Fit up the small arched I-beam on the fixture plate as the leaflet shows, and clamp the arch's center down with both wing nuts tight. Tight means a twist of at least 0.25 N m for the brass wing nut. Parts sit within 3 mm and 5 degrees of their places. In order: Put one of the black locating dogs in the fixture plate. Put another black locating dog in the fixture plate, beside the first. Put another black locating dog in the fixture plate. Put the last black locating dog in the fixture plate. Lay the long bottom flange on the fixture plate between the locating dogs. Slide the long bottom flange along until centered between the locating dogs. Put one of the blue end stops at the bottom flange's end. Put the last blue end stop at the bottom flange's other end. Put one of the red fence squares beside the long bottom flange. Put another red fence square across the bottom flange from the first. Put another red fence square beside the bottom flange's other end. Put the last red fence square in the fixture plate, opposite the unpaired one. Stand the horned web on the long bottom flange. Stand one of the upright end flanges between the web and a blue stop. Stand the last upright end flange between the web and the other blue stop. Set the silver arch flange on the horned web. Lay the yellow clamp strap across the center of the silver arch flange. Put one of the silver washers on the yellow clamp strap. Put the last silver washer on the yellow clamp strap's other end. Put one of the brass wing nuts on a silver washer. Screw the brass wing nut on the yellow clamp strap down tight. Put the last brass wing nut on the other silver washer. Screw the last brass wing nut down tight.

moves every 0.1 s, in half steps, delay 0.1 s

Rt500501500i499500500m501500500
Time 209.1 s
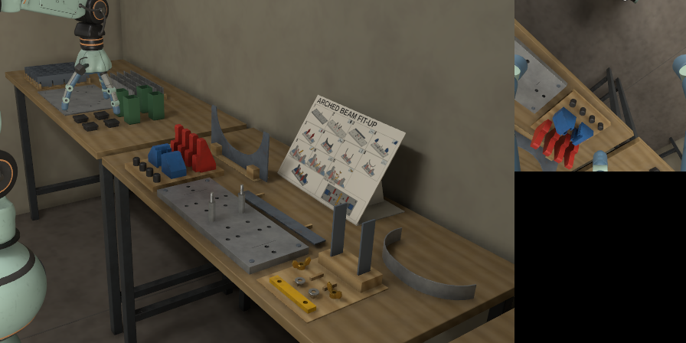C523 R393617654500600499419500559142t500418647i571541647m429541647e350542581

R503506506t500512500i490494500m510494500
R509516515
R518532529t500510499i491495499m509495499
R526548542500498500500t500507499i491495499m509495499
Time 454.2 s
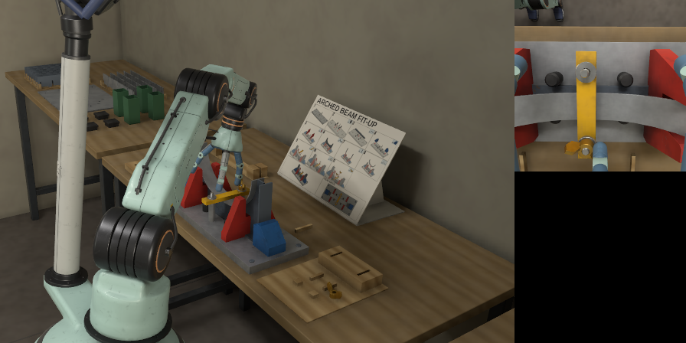C523 R478667647477596483489515598140t500418646i571541646m440536651e473586577

Rm483509493
R506502501m480510492
Rm479510491
Rm478510489
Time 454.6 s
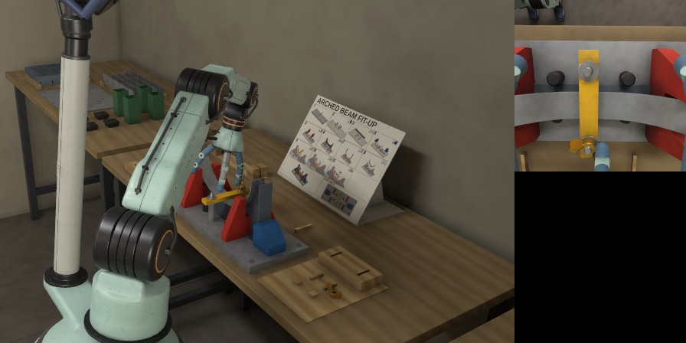C523 R478667647477596483489515598141t500418646i571541646m440538650e473586576

Rm477510488
Rm476510488
R513502504m475510487
R515502503m475511486
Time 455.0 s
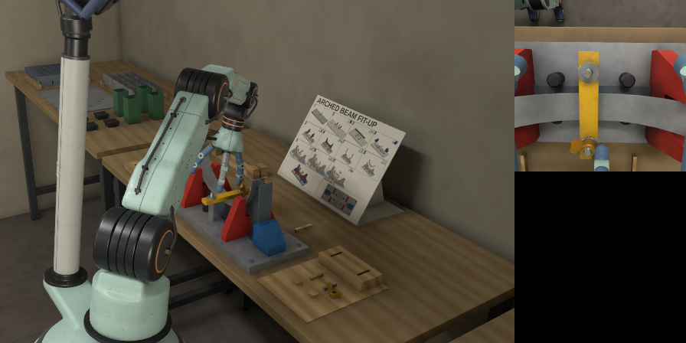C523 R478667647477596483489515598142t500418646i571541646m437539649e473586576

Rm474511485
Rm473511485
Rm471512484
Rt500501500i499499500m474510486
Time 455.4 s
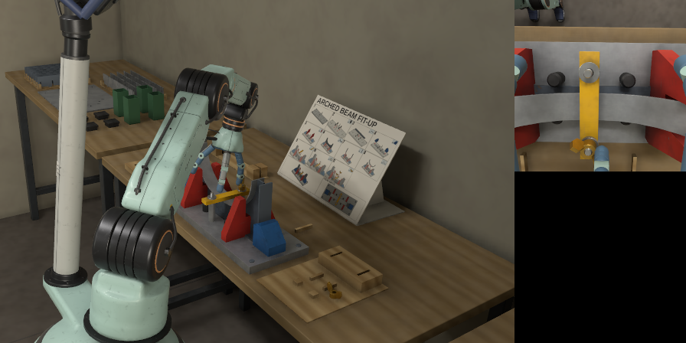C523 R478667647477596482488515598142t500418646i571541646m436539649e473586576

R507500503t500513500i489494500m499498496
R498500502m504495498
R488500500t500511500i491494500m506494499
R477498496t500507500i491494500m509493500
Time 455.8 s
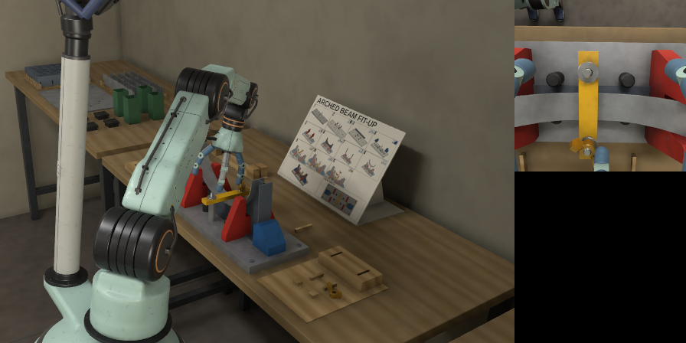C523 R478667647477596483488515598128t500429647i562536647m437538647e473586576

R472486493t500506500i490494500m510494500
R476468492t500505500i490495500m510494500
R484456493t500505500i490495500m510494500
R495452495t500506500i490494500m510494500
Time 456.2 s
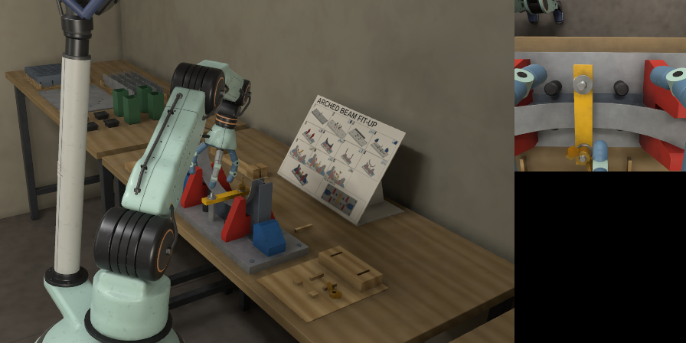C523 R473664646477596483489515598106t500437647i551530647m447530647e470582575

R499456484t500507500i490494500m510494500
R497466462t500508500i490494500m510494500
R496474434t500509500i490494500m510494500
R495476407t500509500i490494500m510494500
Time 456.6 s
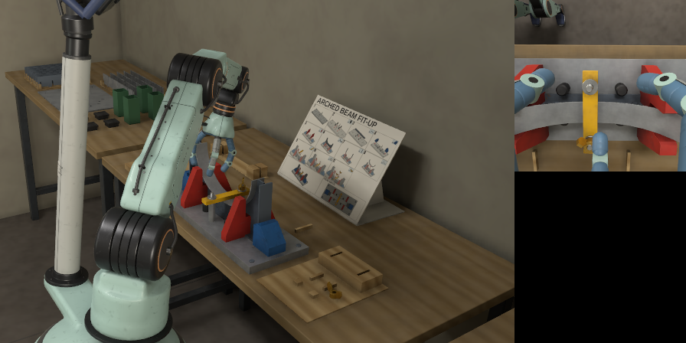C523 R472655642477596483489515598083t500445647i540523647m459523647e469575569

R494480399t500509500i495497500m505497500
R495484403t500512500i495497500m505497500
R496490423t500512500
R497494448t500504499i492496498m507496498
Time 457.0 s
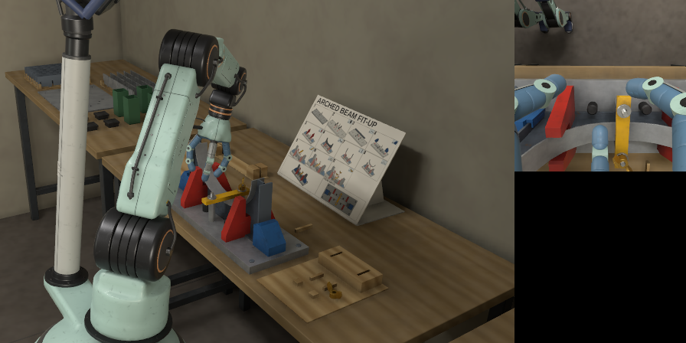C523 R470651621477596484489514598062t500457647i531518647m468518647e468560553

R497496472t500513496i481489492m520489492
Rt500505499i495497498m506497498
R500500498t500512498i491495497m510494497
Rt500496502i512506504m489506504
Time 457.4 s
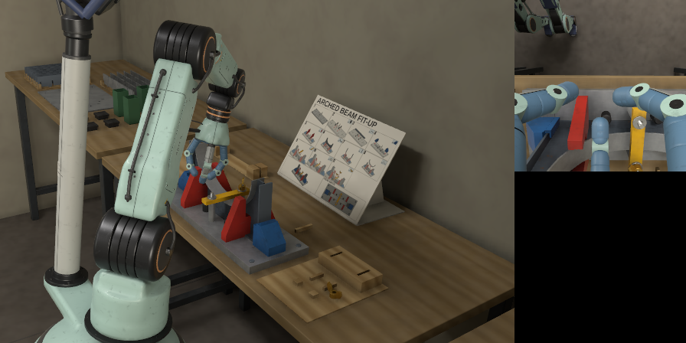C523 R470650614477596483489514598035t500468645i519511643m480512643e467556546

hold
B500502500
Ri504503501 B500507500
B500514500
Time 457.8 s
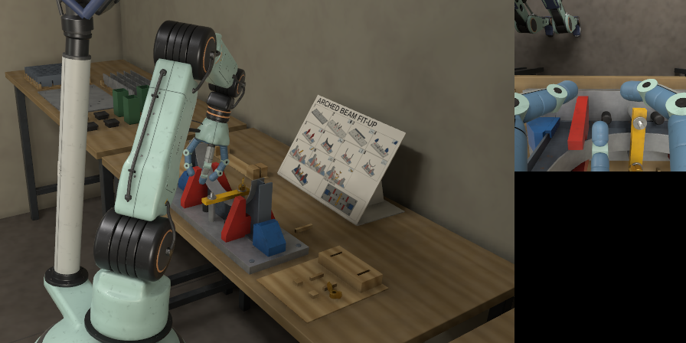C523 R470650614477596483489515598049t500466646i528516646m472516646e467556547

B500521500
B500527500
B500530500
B500533500
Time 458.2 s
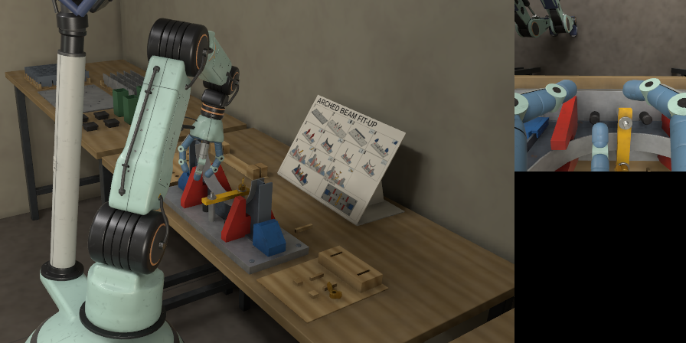C523 R465650621477596483489515598051t500466646i529517646m471517646e462556554

B500533500
B500532500
B500530500
B500526500
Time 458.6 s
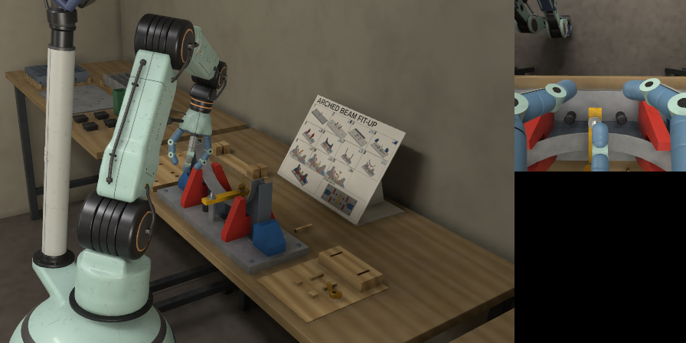C523 R456650633477596483489515598051t500466646i529517646m471517646e454556565

B500521499
B500515499
B500507500
B505502501
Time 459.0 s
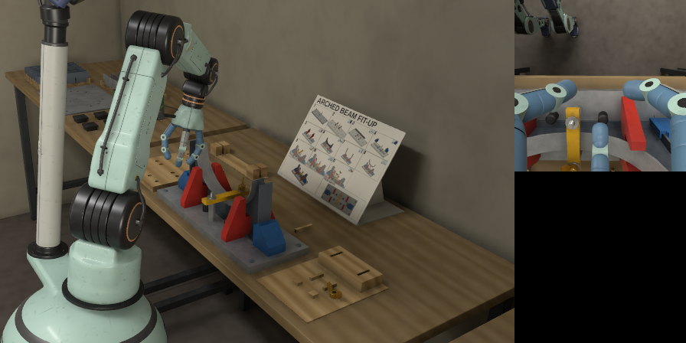C523 R451650641477596483489515598051t500466646i529517646m471517646e449556573

B517500500
B530500500
B537500500
B532500500
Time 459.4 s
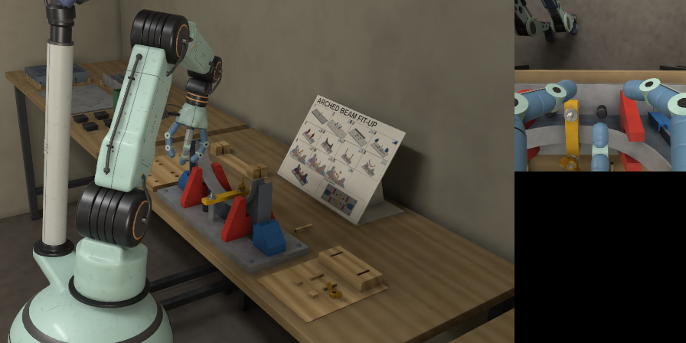C523 R456650644478596483489515598051t500466646i529517646m471517646e454556577

B517500500
hold
hold
hold
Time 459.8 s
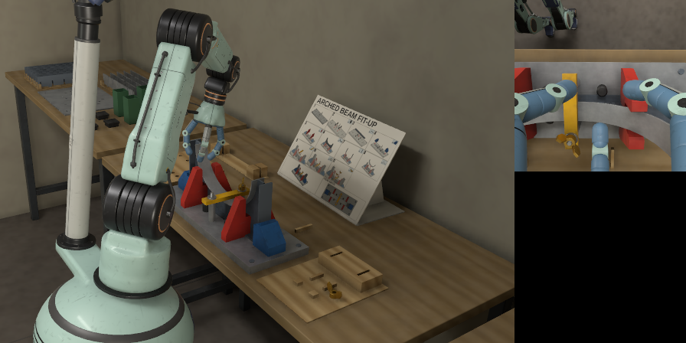C523 R464650650477596483489515598051t500466646i529517646m471517646e461556583

hold
hold
hold
hold
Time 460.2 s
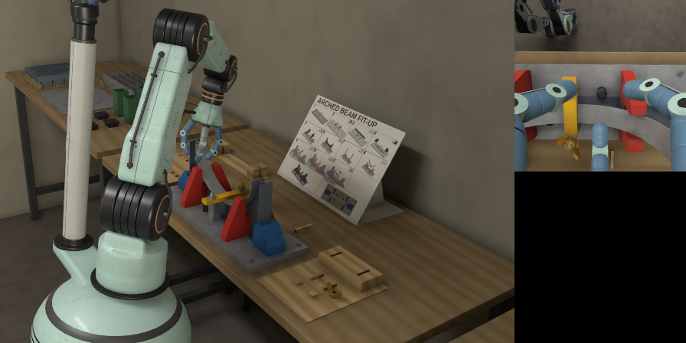C523 R464650650477596483489515598051t500466646i529517646m471517646e461556582

hold
hold
R509498492500508500500
R517496483500518500500
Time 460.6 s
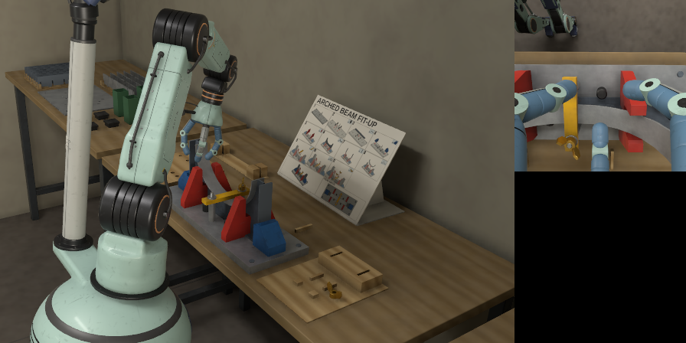C523 R463650650477596483489515598051t500466646i529517646m471517646e461556582

R529492470502532498500
R541490458501544496500
R551484446501558496500
R555478435501570496500
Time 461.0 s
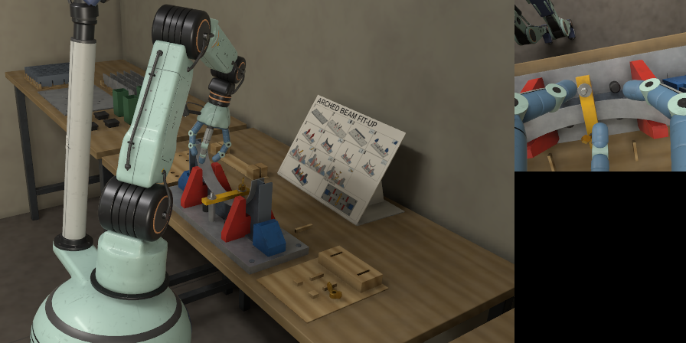C523 R469649644476596489512514598051t500466646i529517646m471517646e462552575

R558476428501578496500
R558478427499582494500
R556482429497580494500
R554484429497582494500
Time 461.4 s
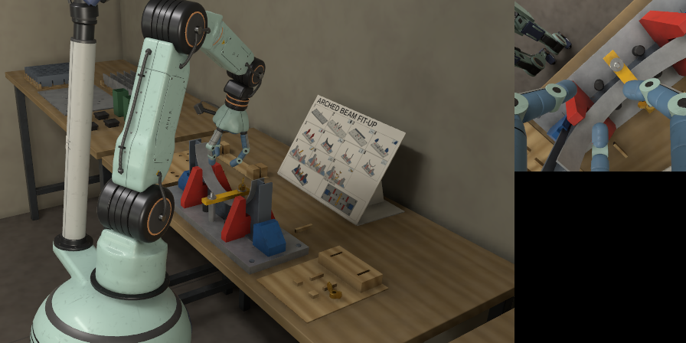C523 R482644629477597504564512576051t500466646i529517646m471517646e460546557

R554488429497580494500
R555494431495580495500
R555502433495580495500
R555510435493580495500
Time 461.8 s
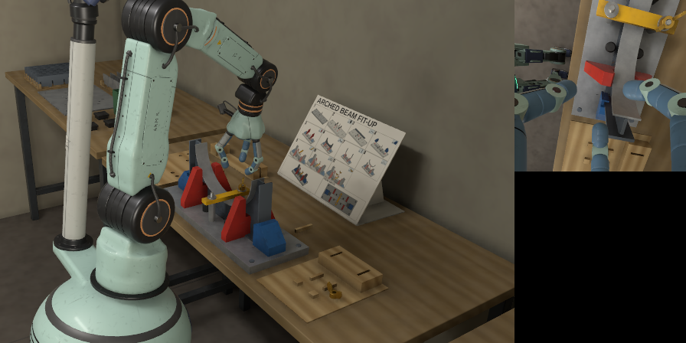C523 R494642614486598514597511524051t500466646i529517646m471517646e453543545

R558516437493582497500
R558524439493582497500
R560530438493580497500
R562536440492580499500
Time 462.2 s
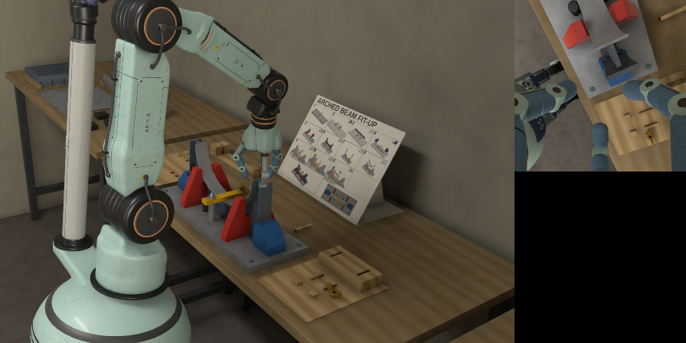C523 R507645600497599515592509462051t500466646i529517646m471517646e450542541

R565542442492580501500
R567548441494582501500
R567552441494582501500
R567556441492580501500
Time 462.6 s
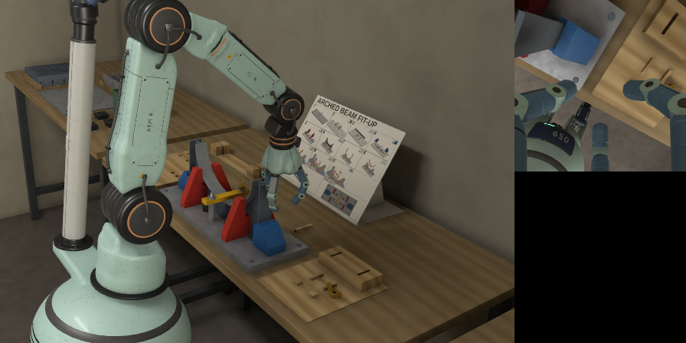C523 R521654586503599510552507415051t500466646i529517646m471517646e456543545

R569558443494580503500
R571560442494582503500
R571562440496582503500
R567562441497580505500
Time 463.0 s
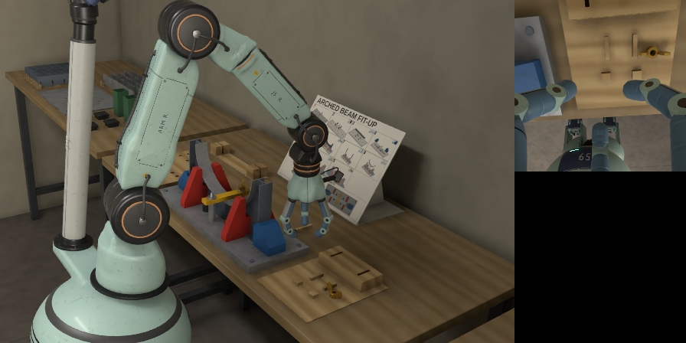C523 R536666573504600503492504400051t500466646i529517646m471517646e471547550

R560562449497578505500
R551560458499576504500
R537554471501566504500
R523548482500556502500
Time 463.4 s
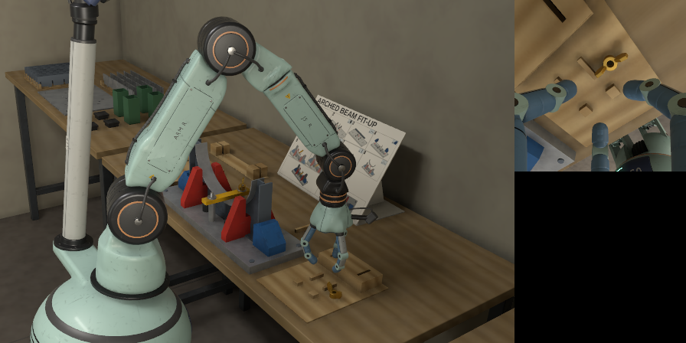C523 R548679561501600500437501422051t500466646i529517646m471517646e488555551

R510536490500542502500
R504522497500528500500
R502512500500512500500
R500504500
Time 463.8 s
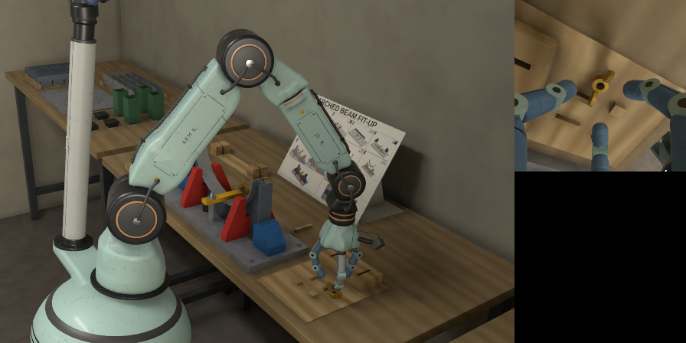C523 R552687558499600501416500446051t500466646i529517646m471517646e495559551

hold
hold
R498510500498500500500t500505500i496497500m504498500
R498520500
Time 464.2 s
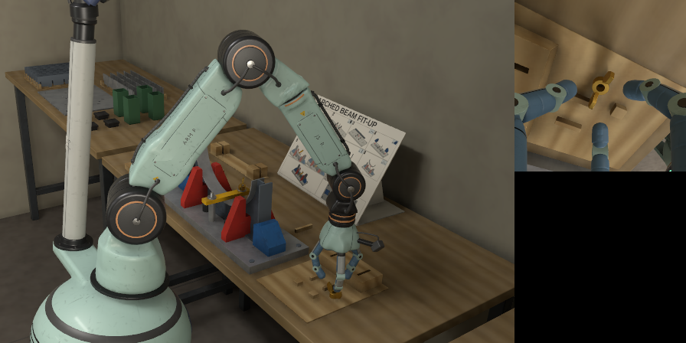C523 R552688558499600501414500449051t500466646i529517646m471517646e496560551

R498530500i496497500
R500536498t500505500i496498500m504498500
R500532498i496498500m504498500
R498522500498500500500t500504500i496498500m504498500
